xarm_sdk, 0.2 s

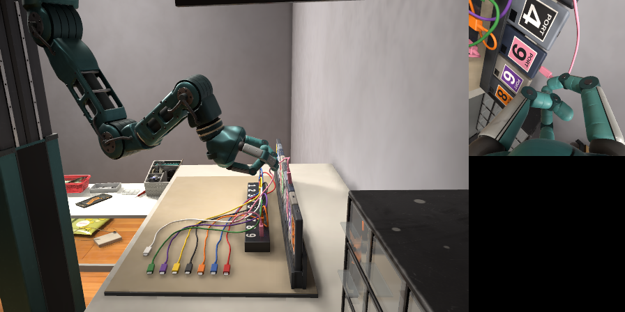R 660 -99 188, 87 16 -47, 46 8 88, 15, tips 0 28 103, 8 5 141, -8 5 141. Base. Camera 759 -858 436, -23 93 -27, 97 24 -3
arm.set_servo_cartesian([660.3, -98.8, 187.8, 118.0, -0.2, 100.6])
arm.set_gripper_position(85)
arm.move_thumb(0.0, 28.4, 102.8)
arm.move_index(8.2, 4.7, 140.6)
arm.move_middle(-7.9, 4.6, 140.6)
base.move(0.0, 0.0, 0.0)

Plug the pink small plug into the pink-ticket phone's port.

arm.set_servo_cartesian([660.6, -98.7, 187.5, 118.0, -0.2, 100.6])
arm.set_gripper_position(92)
arm.move_thumb(0.0, 29.2, 104.5)
arm.move_index(8.7, 5.0, 145.5)
arm.move_middle(-8.4, 4.8, 145.4)
base.move(-0.1, 0.0, 0.0)
